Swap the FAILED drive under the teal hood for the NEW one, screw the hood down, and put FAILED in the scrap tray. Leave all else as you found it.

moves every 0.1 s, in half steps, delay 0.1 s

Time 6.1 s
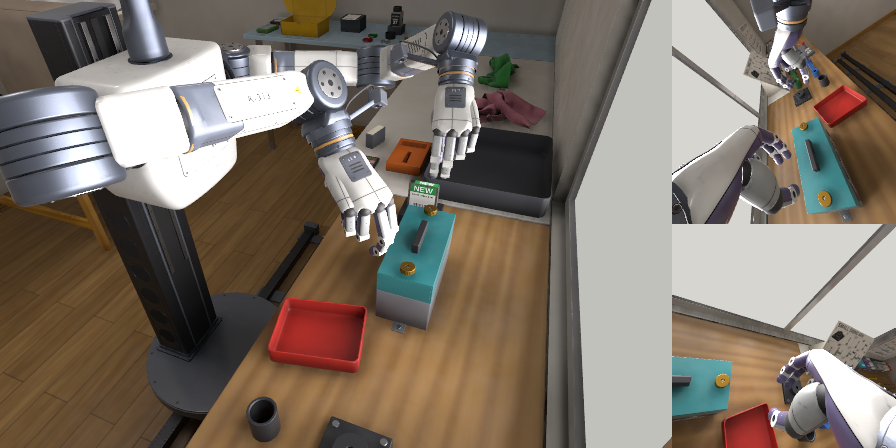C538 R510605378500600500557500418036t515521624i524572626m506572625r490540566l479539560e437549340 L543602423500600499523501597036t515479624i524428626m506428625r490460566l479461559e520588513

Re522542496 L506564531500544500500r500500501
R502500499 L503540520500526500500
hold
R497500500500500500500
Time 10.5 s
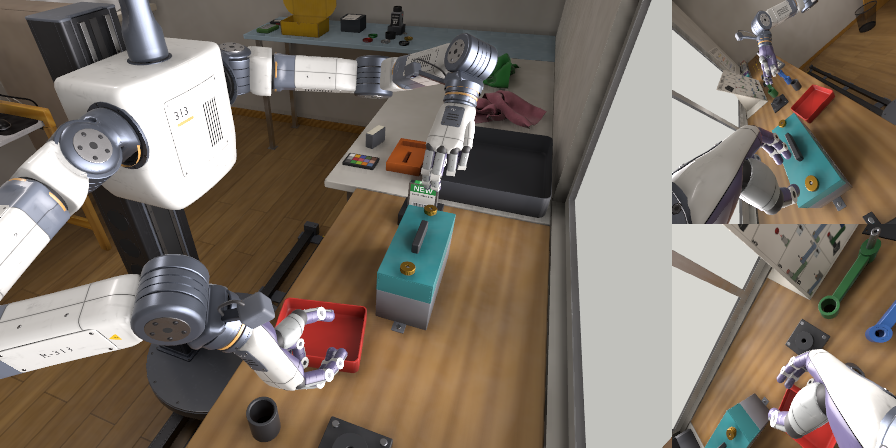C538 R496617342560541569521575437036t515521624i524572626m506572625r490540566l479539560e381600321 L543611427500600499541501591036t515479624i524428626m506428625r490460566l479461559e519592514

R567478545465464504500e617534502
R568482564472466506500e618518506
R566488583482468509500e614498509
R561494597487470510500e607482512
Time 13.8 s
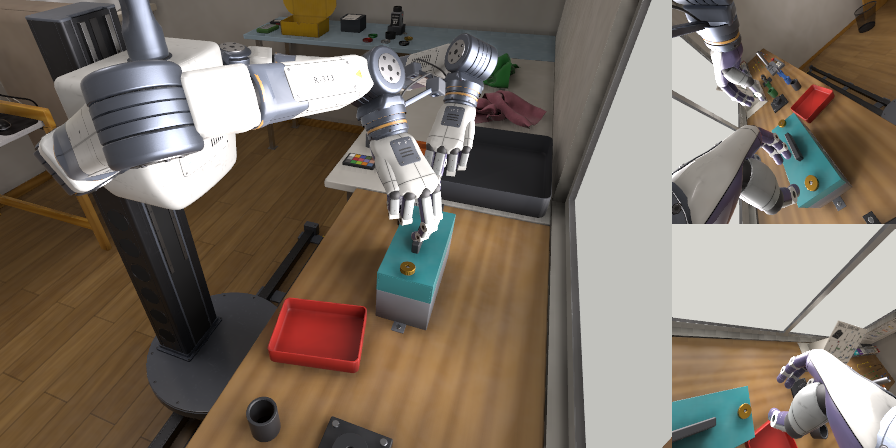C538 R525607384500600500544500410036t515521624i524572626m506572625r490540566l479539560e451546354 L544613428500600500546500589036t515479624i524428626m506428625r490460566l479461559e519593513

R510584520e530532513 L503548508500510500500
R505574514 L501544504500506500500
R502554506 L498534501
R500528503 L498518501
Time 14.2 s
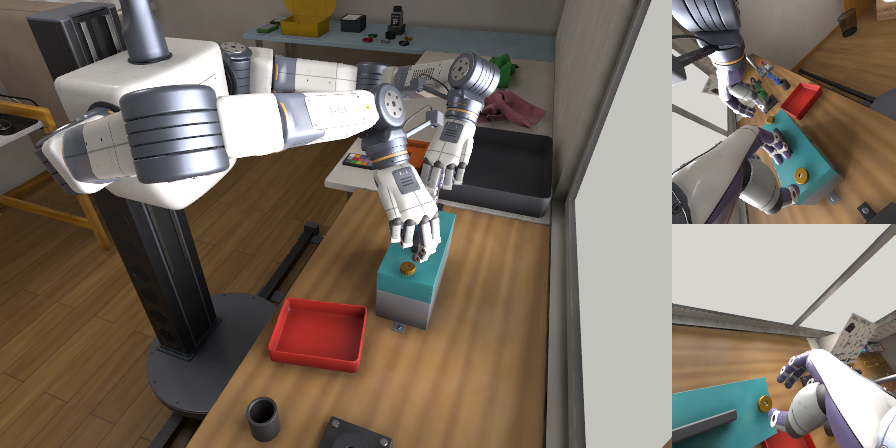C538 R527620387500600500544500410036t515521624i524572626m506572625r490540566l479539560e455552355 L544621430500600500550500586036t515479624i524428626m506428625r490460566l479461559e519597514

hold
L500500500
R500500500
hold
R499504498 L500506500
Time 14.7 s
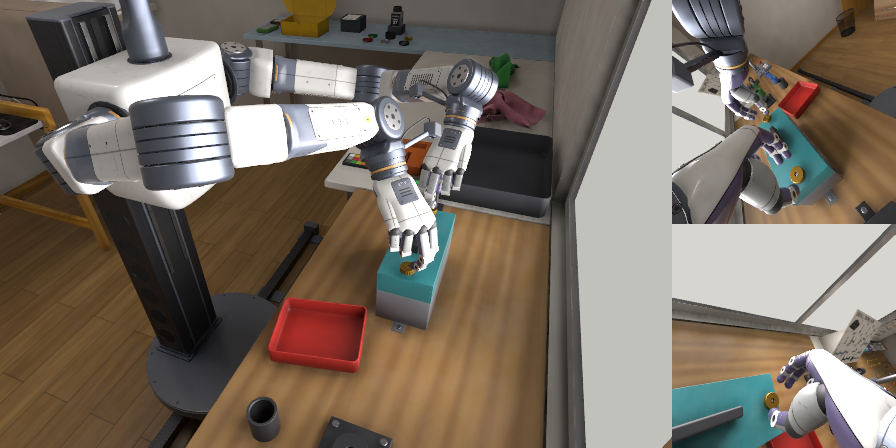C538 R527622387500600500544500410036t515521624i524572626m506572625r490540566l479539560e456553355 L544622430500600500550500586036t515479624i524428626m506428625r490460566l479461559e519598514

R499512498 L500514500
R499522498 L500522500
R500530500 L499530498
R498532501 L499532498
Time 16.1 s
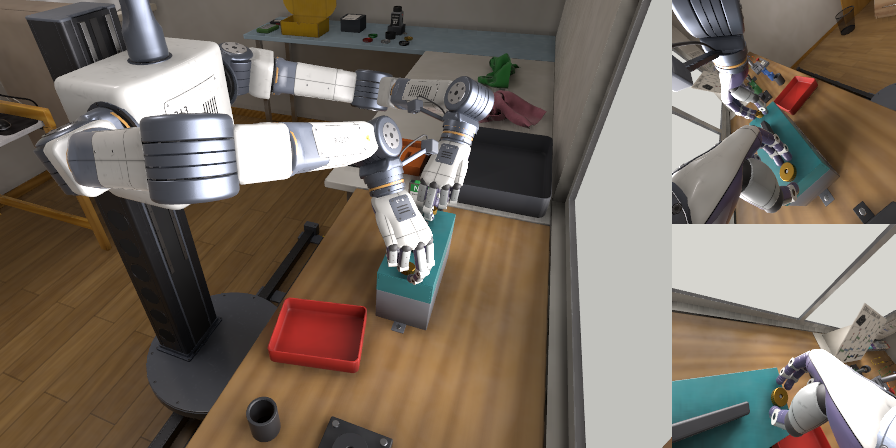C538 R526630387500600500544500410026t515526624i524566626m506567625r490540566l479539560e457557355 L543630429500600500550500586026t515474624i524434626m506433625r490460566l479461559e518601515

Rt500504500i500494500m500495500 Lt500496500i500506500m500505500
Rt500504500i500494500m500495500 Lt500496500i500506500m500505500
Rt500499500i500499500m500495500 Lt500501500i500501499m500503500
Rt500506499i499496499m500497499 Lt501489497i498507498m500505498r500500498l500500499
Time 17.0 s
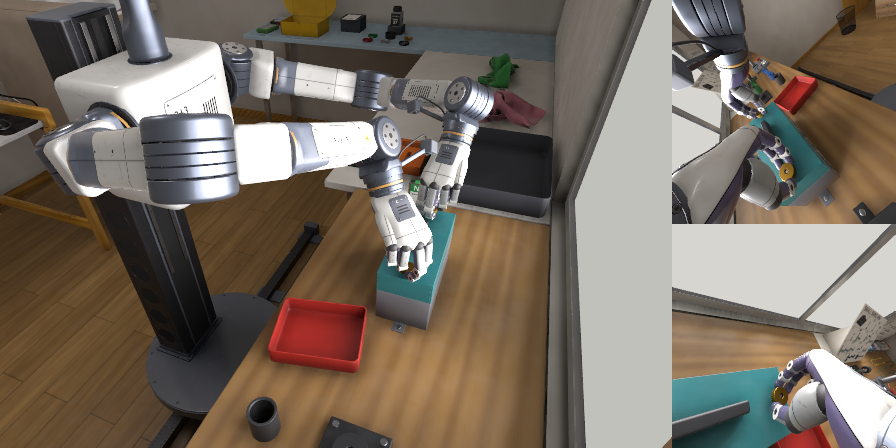C538 R526630387500600500556500417017t515529624i524561626m506562625r490540562l479540557e455556352 L543630429500600501538499593017t515471624i524439626m506438625r490460562l479461556e517601519

R500500500500412500500i498487496r500500497l500500498e445502441 L500500500502412499500r500500497l500500498
R500500500500410500500t502524491i498486495m500489495r500500497l500500498 L500500500499410498500t503476492i498513495m500511495r500500497l500500498
R500500500500410500500t503527489i497484494m500488494l500500498 L500500500499410498500t504474490i497514495m500512494l500500498
R500500500500410500500t503530488i496483494m500486494r500501498l500501498e448518451 L500500500500410500500t504471488i497515494m499513493r500499498l500499498
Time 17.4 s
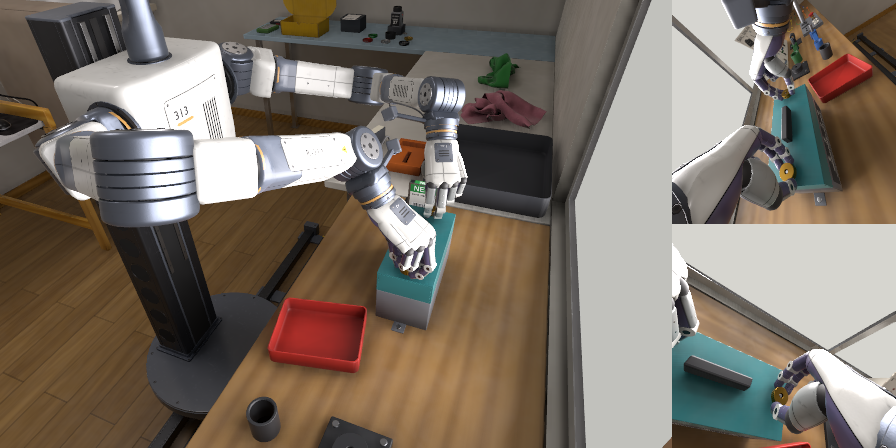C538 R526630387499600500593501463016t515530624i525561626m505561625r490540559l479540554e444558341 L543630429500600501478499598017t515471624i525439625m507438625r490460559l479460553e516601528

R500500500502410499500r500501498l500501498 L500500500500410500500
R502500499500428497500i497483493l500501498e467512473 L500498500499428498500m499513494r500499499l500499499
R500500497500462497500r499501499 L500498500499462498500r499499499l500499499
hold
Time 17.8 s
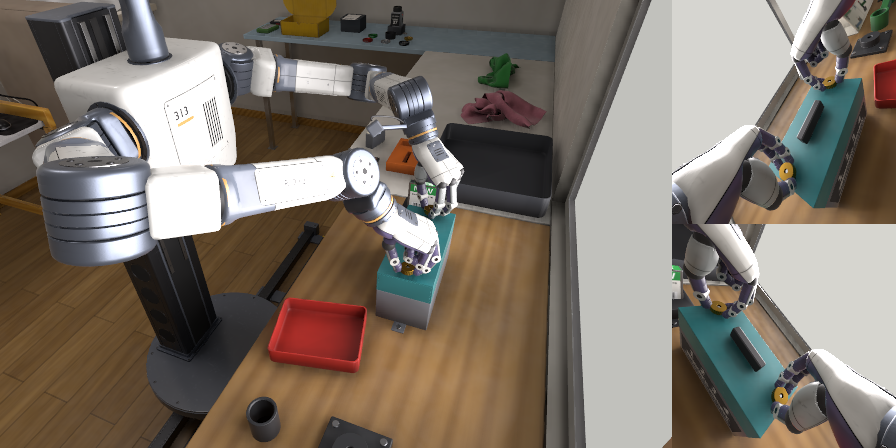C538 R526630387500600500600500508016t515529624i524561626m505561625r490541557l478541552e438560335 L543630429500600501438500578016t515470624i525439625m505438625r490459557l478459551e516601528

L502498499500498500500t504475491i497514495m501512495r500499499
Rr500502499 Lt503481493i497512496m501509496r500499499
hold
Rt502523492i498487496m500490496r500501500 Lt502485495i498509497m500507497
Rt500508498i499496499m500497499r500499500 L500500500t501494499i500503499m500502499
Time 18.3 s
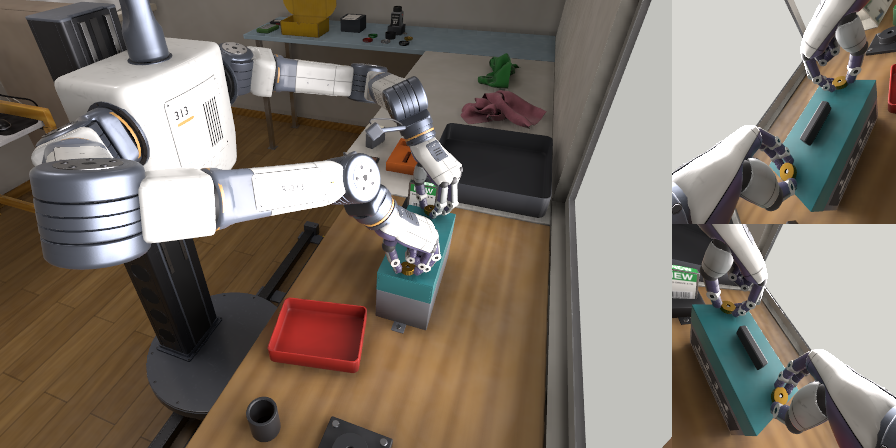C538 R526630387501600500599499510018t516528624i525562626m506562626r490542556l478541551e438560335 L544630429500600500436500577019t515472624i525438625m507438625r490458556l478458551e516601528

R500502500t500499500i500501500m500501500 Lt500501500i500499500m500499500
R500502500t500497500i499503500m500503500r500499500 Lt500502500i500497500m500497500
R497500500t500496500i500505500m500505500 L498500501t500504500i500495500m500495500
R486500498t500493500i499509500m500509500r500499504l500500503 L490500510t500506500i500491500m500493500r500501504l500501504
R477500503t499496500i500507499m500506500l500499503 L487500522t500504500i499494500l500501503
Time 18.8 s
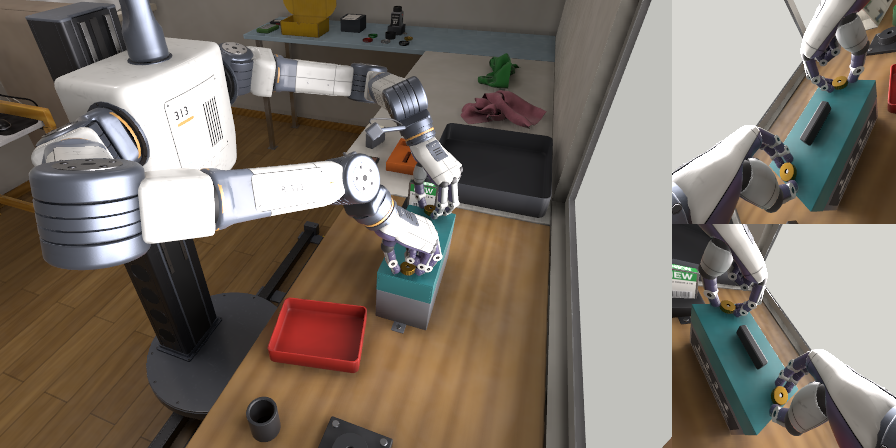C538 R525630387500600500599500510028t516524624i524568626m506567625r490541557l478541552e437560335 L543630430500600500436500577029t515476624i525432626m507432625r490458557l478459552e516601529

R477500525t499499500i500503500r500499507l501498506 L504500535t500501500r500501507l501502506
R488498544i500499500 L529500535r500501505l500501503
R519500541501498502500t500501500m501496499r500500504l500500503 L542500506501500502500i498505499m500503499r500501505l500500503
R545500513m501493498r500500502l500500502e535502523 L533500470i498507499m500501500r500500502l500500502
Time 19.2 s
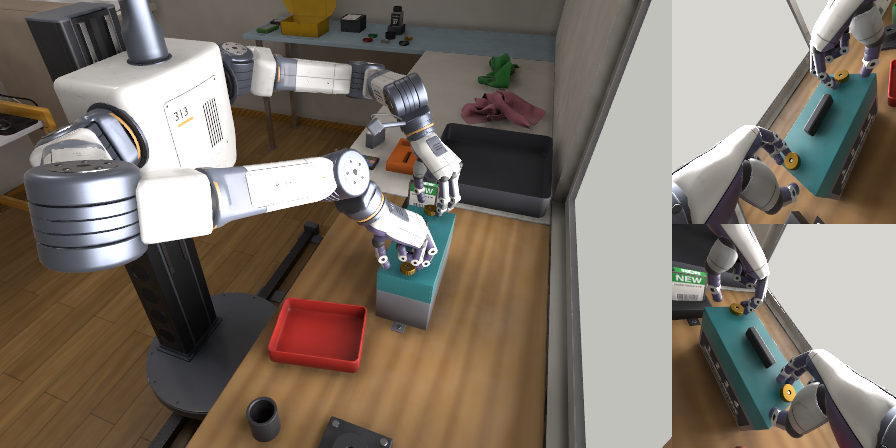C538 R524630392501600500599500510034t515523624i524571626m506572626r490540564l479539558e439560336 L547630435500600500436500577034t515477624i524428626m507429625r490460564l478460557e515600532

R550500460r500500502e513504508 L492500436r500500502l501501502
R526502422m500499500 L454502432i501500500l501500501
R482500426m500501501 L434500472i500499500l500500501
R454500452t491508499m500501500 L440498513t506493500i500499500l500500501
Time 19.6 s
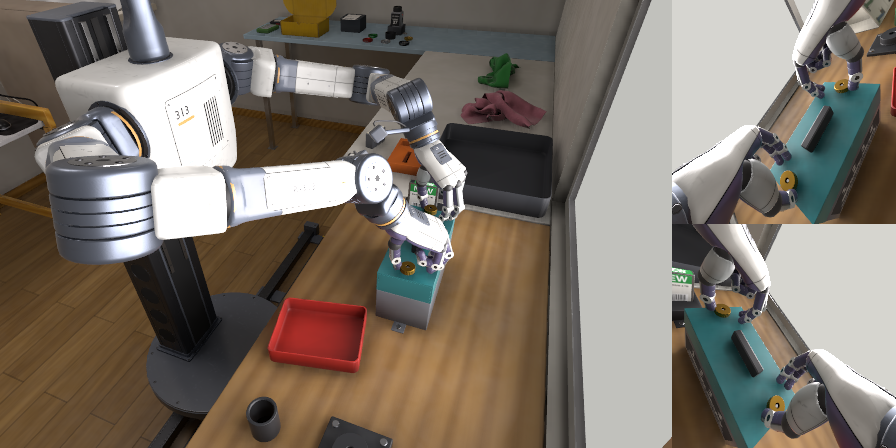C538 R529630383500600500599500510036t518519625i524571626m506570625r490540566l479539559e437561335 L541630425500600500436499577035t514479624i524430625m507430625r490460566l479461559e517601524

R454502509t496505500 L487502545t502497500
R473498553t499501500 L527500555t500499500e491488547
R489498571e527484522 L550500550e492488539
R496500568i501492499 L553502543
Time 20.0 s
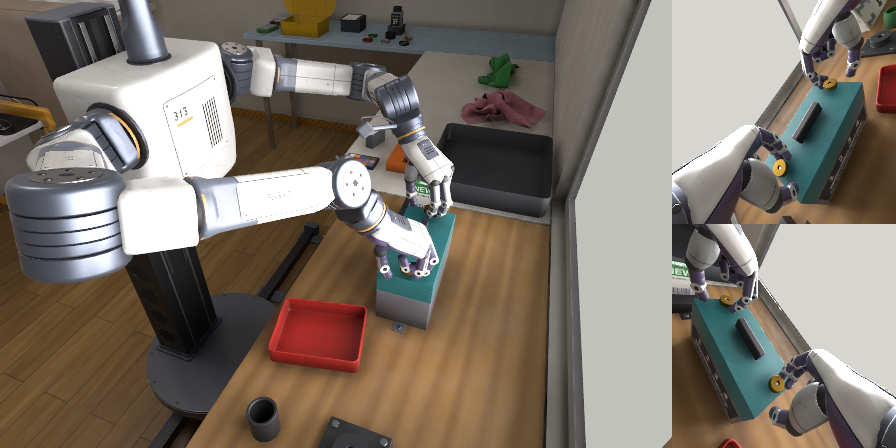C538 R523630389501600500600499510036t514523624i524573626m505577626r490540566l479539559e435560334 L544630433500600500437500577036t515477624i525424626m507428626r490460566l479461560e515600532

R520500543i500493499 L542500506m499506499
R546498508i500498499m501493499 L528498464i499507499m500501500
R550500457i500501500m500498500 L492500430i500502500
R526504422 L455504434m500499500
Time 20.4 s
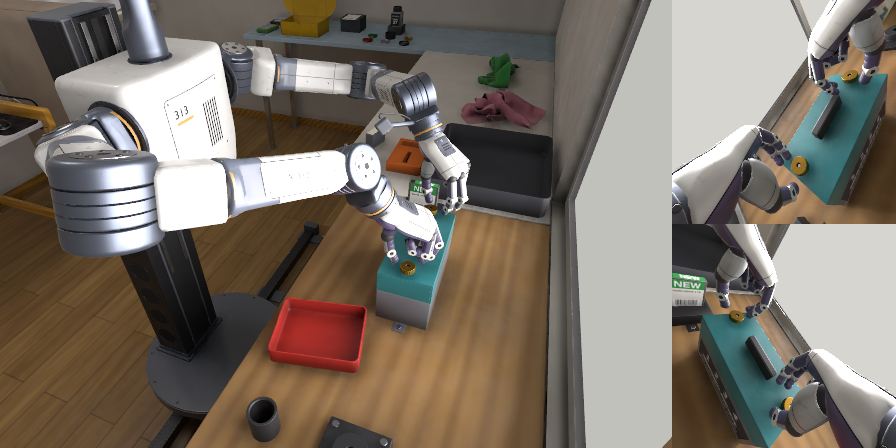C538 R529630390500600500599500511032t517522625i524569625m506570625r490540566l479539559e441560338 L548630429500600501436499577032t513478624i524430625m507430625r490460566l479461560e516600527

R483500428e457504470 L432500474i500499500
R454500452t491508499 L440500513t508493500
R454500509 L485502544t503497500
R473500553 L527500555t501499500
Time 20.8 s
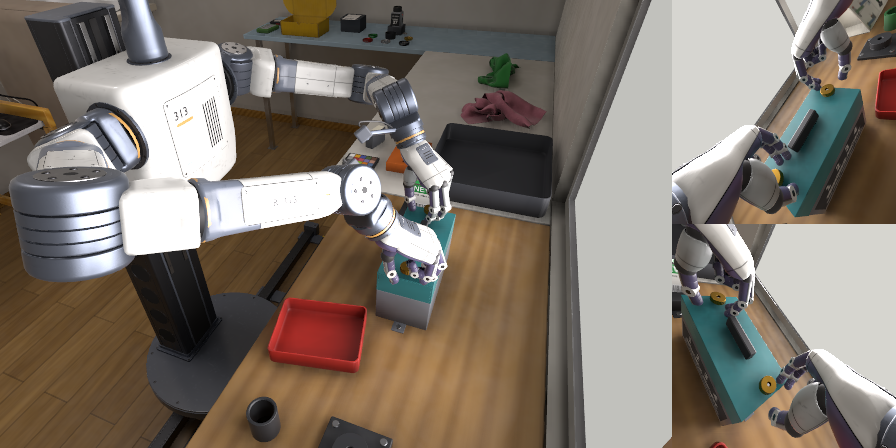C538 R523630381500600501599500510032t514523624i524571626m506570625r490540566l479539559e433561332 L537630428500600501436499577033t516477624i524430625m507429625r490460566l479461560e516601528

R492498572i500499500 L550498550
R496500571t501500500i501492499 L553500543t499500500m499507498
R518500544i500493499 L542500506i499505500m499505499
R544498509i500499499e534496525 L528500464i499507499m500501500
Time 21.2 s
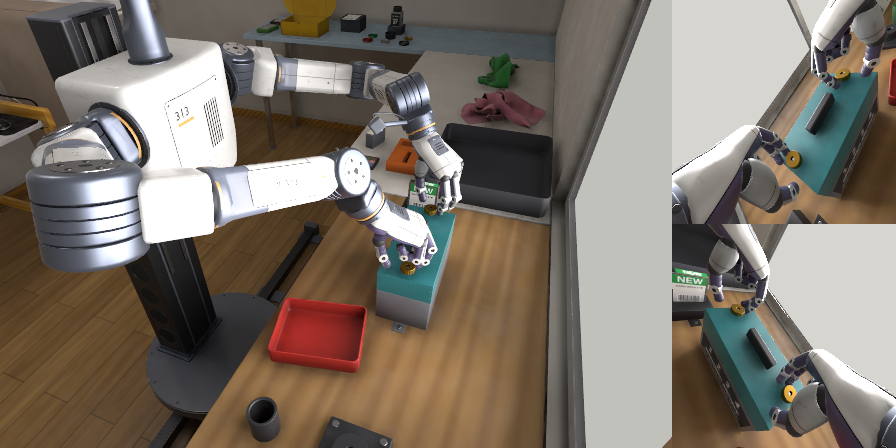C538 R525629393500600500599500510031t515523624i524569625m506571625r490540566l479539559e439560336 L547629434500600500436500577032t515477624i524429625m506430625r490460566l479461560e515600532

R550500457i500501500 L492500433i500502500e517492440
R528502421 L455502434
R483500428 L433498475t502499500i500499500
R454500452 L438498512t508493500
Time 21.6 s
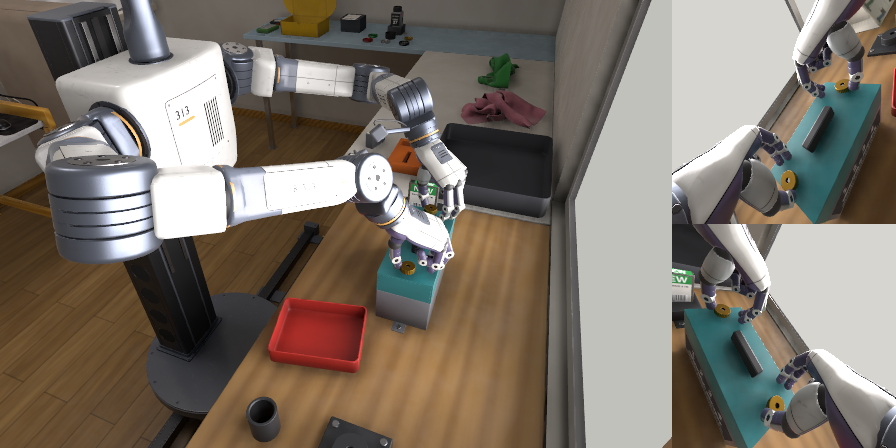C538 R529629383500600500599500510036t518519625i524571625m506570625r490540566l479539559e437561335 L541629425500600500436499577034t513479624i524430625m506430625r490460566l479461560e517600524

R454502509t495505499 L487502542t503497500
R474500552t499502500 L527502552t500499500
R489498571i500499500 L549500551
R496500571t501500500i500492499e535488526 L553500543
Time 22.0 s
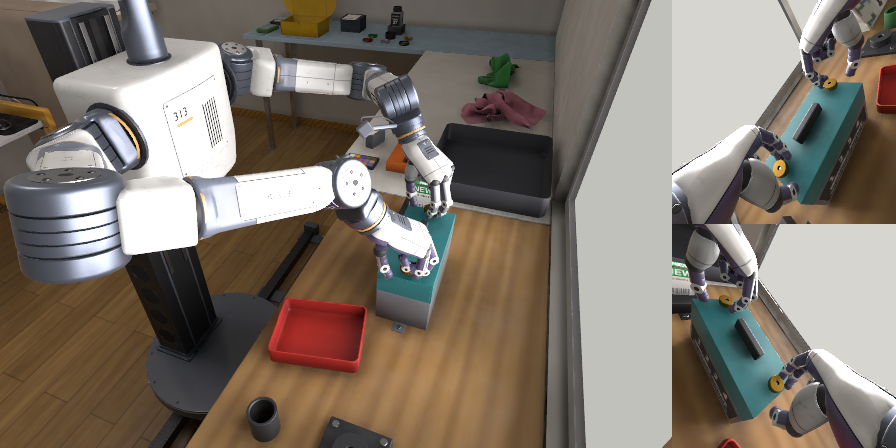C538 R523629387501600500600499509035t515524624i524575626m505574626r490540566l479539559e435560334 L542629432500600500437500577036t515476624i525425626m507426626r490460566l479461560e515600532

R518500544i500493499e536490528 L542500506i499505500m499506499
R546498508i500499500m501493499 L529500465i499507500m500501500
R551500454 L492500433i500502500
R528504421m500500499 L456502433m500499500
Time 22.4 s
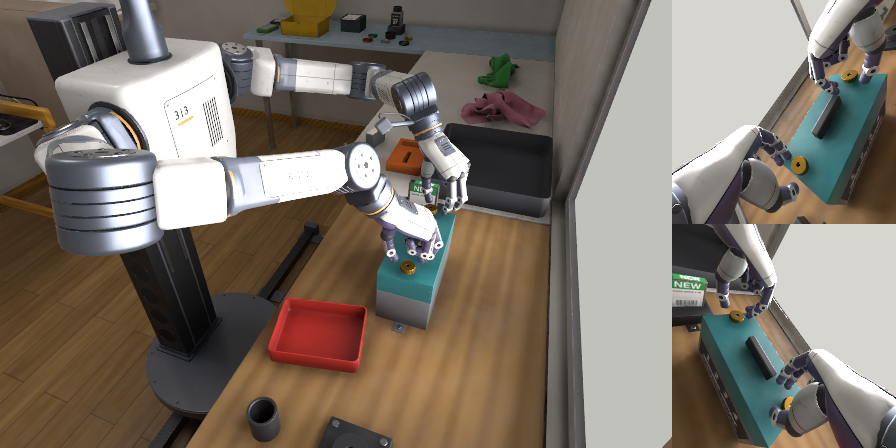C538 R529629390500600500599500511032t517522624i524570625m507569625r490540566l479539559e441560338 L548629429500600501436499577032t514477624i524430626m506430625r490460566l479461560e516600527

R483500428m500501500 L432500474i500499500
R453500455 L438498512t508493500e495496526
R454502509t496505500 L485500544t503497500e490492550
R476500548t499501500 L526500548
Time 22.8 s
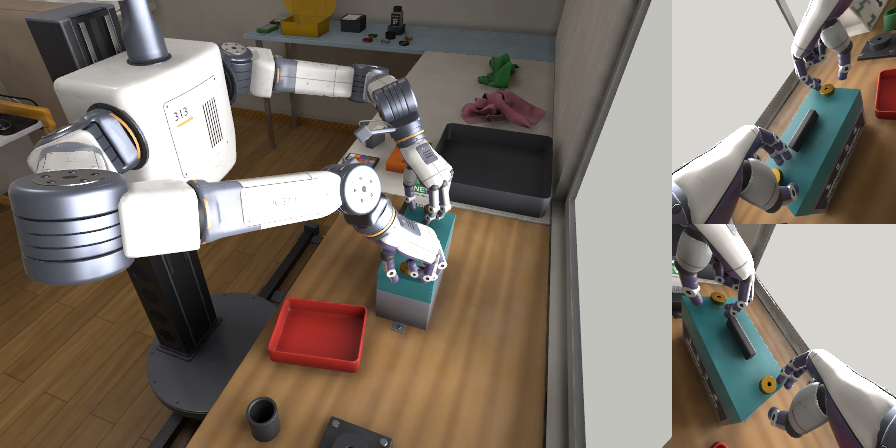C538 R523630381501600501599499510032t515523624i524571626m507570625r490540566l479539559e433561332 L538629428500600501436500577032t515476624i524430626m506429625r490460566l479461560e516600528

R508500547 L538502524
R522502529i501493499e531494521 L532504499t499500500m499506499
R520500507i500494499 L515502486m499505499
Ri500499500
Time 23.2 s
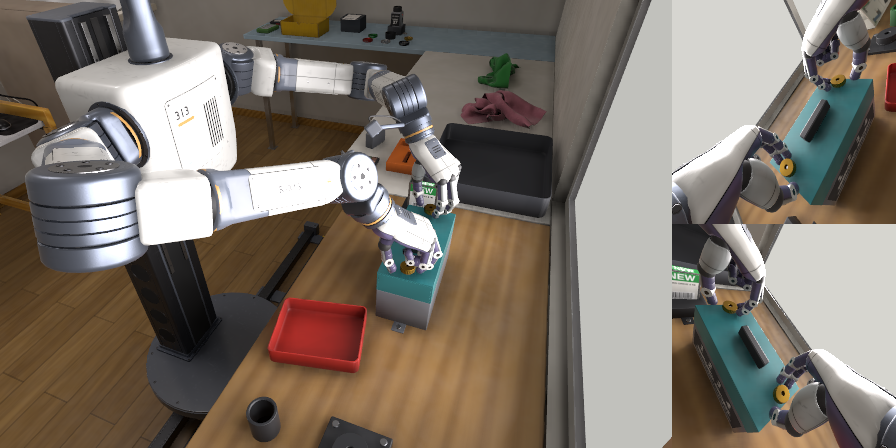C538 R526629387500600500599500510031t515523624i524570625m507571625r490540566l479539559e438560335 L543630430500600500436499577032t515476624i524429626m506430625r490460566l479461560e516600529

R502500496500500500500 Lm500500499
R500500500 Lm500499500
hold
R500500513 L509500506
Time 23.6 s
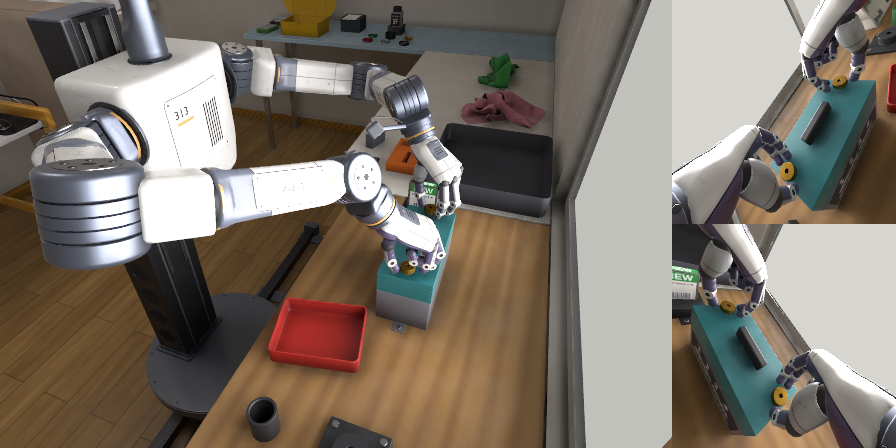C538 R526629387500600500599500510032t515523624i524570626m507571625r490540566l479539559e438560335 L544630430500600501436499577032t515476624i524429626m506430625r490460566l479461560e516600528

R501500532 L526500515
R508500537 L534500515
R517500522 L527500499
R522500483 L499500473
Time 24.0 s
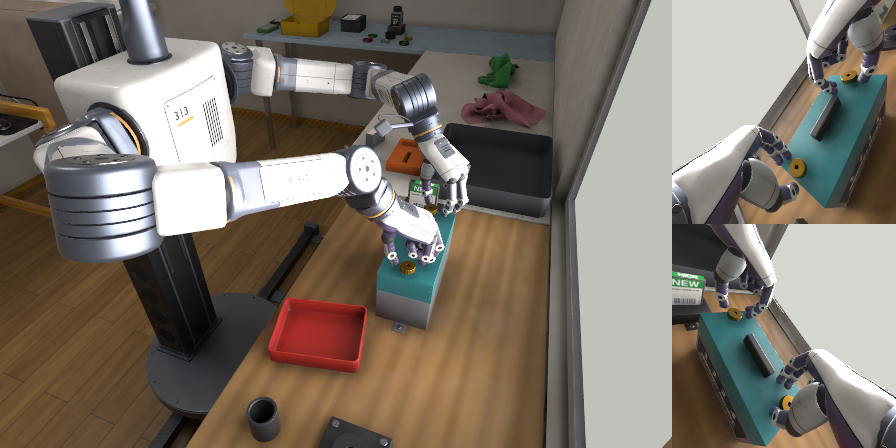C538 R528629392500600500599500510032t515523624i524570626m507571625r490540566l479539559e441560338 L549630431500600501436499577032t515476624i524429626m506430625r490460566l479461560e516600529

R521502439 L462500446
R498500424e465506474 L437500457
R464500437 L430500493t507496500
R451500479t492509499 L461500532
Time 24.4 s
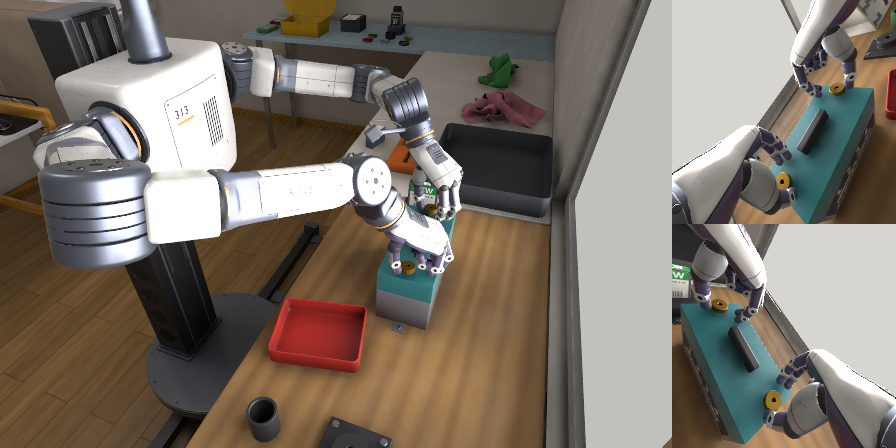C538 R525630380500600500599500510033t515522624i524570626m507571625r490540566l479539559e436561334 L538630426500600501436499577033t515477625i524429626m506430625r490460566l479461560e517600525

R463502533t498503500 L507500552t501499500
R484498565t500501500 L540498553
R492500576t501499500 L555502549
R507500555i500491499e534490525 L547502525m499508499
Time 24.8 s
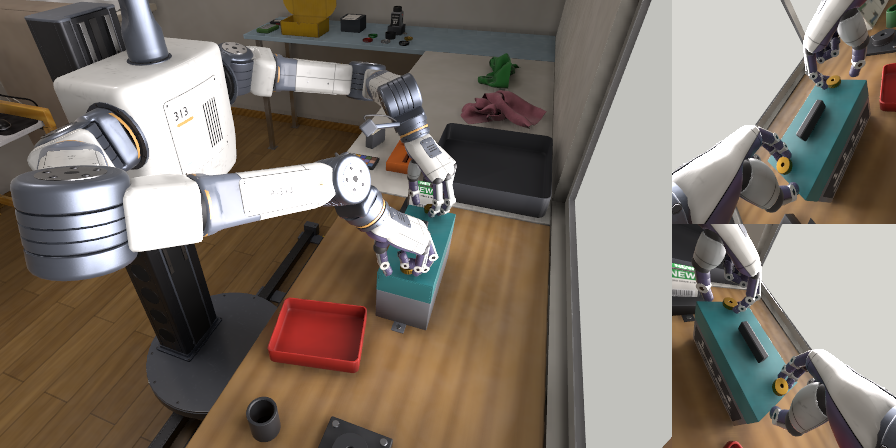C538 R523630389501600500600499510035t514524624i524572626m506576627r490540566l479539559e436560334 L543629433500600500437500577036t515477625i525423626m506428626r490460566l479461560e515600532

R533500527i500497499m500493498e539496528 L539500485i498508499
R551498481m500496499e525504516 L510498444m500501500
R543502435i500501500m500499500e495510494 L473502425i500501500
R506502422 L443502451i500499500m500499500
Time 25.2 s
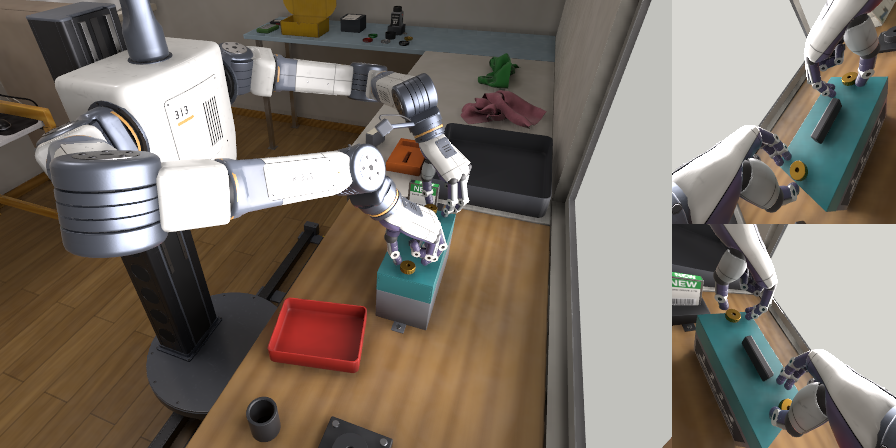C538 R530630389499600500599501511035t521519625i524569625m506570625r490540566l479539559e441560337 L546630428499600501436499577036t510481625i524431625m506430625r490460566l479461560e517600525

R464500437m500501500 L429498496
R450500480t493510499 L461500532t505494499e491496542
R463500533t499503500 L509502551t501498500
R484498565 L541500551
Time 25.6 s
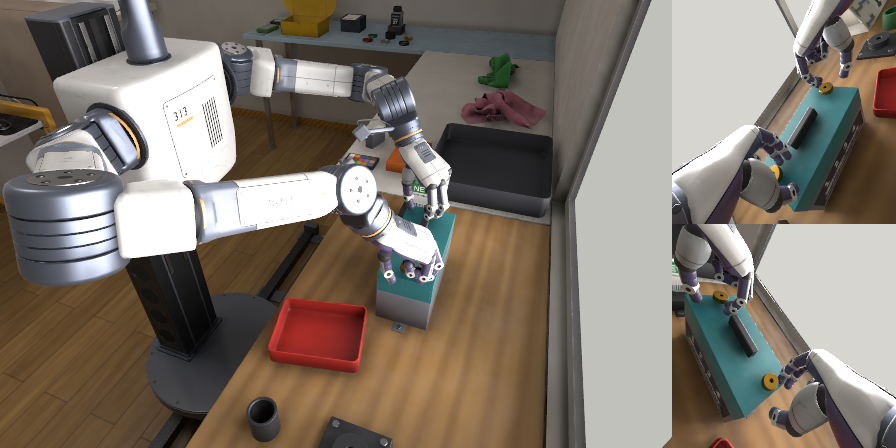C538 R523629382501600500600499510033t514524624i523574626m506571625r490540566l479539559e433560332 L538629429500600500437500577034t516476624i524430625m507426626r490460566l479461560e516600529

R491500574t501499500 L553502550m500504499
R507500555i501491499 L547500525m500508498
R535500529i500497500m501493499e538496527 L539500485i498507499m500503499
R551500481 L512500446m500501500
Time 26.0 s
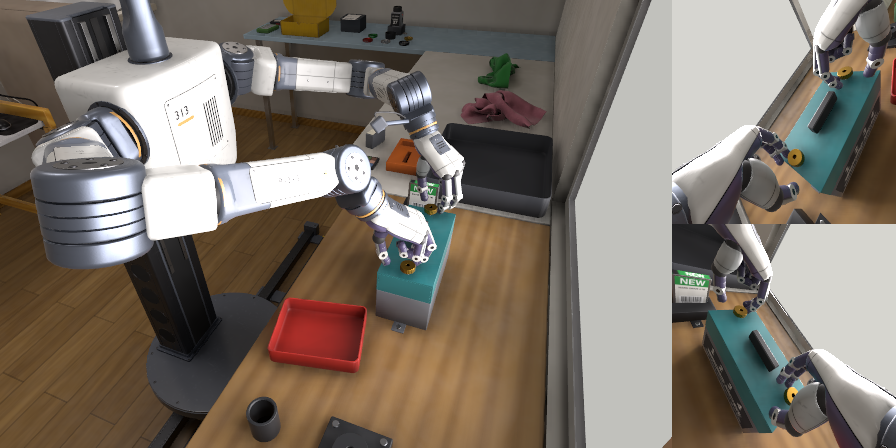C538 R525629393500600500599500510032t515523624i524569625m506571625r490540566l479539559e440560337 L547629434500600500436500577032t515476625i524429625m506430625r490460566l479461560e515600531

R543502435i500501500m500499500 L473502428i500501500m500499500
R504502422 L442502454
R464498437t492504499 L430498493
R451500482t492509499 L461500532t505494499
